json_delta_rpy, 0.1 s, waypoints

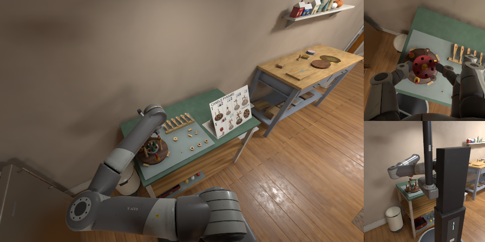R 620 123 252, 48 17 -86, 41 -91 5, 53, tips 0 -40 176, 30 103 173, 0 36 178, -30 96 176. Base. Camera 15 129 953, 64 -24 -73, -35 -94 0

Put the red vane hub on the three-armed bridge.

{"arm": {"position": {"x": 0.0, "y": 0.0, "z": -12.0}, "grip": 0.25, "thumb": {"thumb_x": 0.0, "thumb_y": 10.3, "thumb_z": -2.0}, "index": {"index_x": 0.0, "index_y": 4.4, "index_z": -3.5}, "middle": {"middle_x": 0.0, "middle_y": -14.6, "middle_z": -3.1}, "ring": {"ring_x": 0.0, "ring_y": -0.3, "ring_z": 0.1}}, "base": {"forward": 0.9, "left": 0.0, "turn_left": 0.0}}
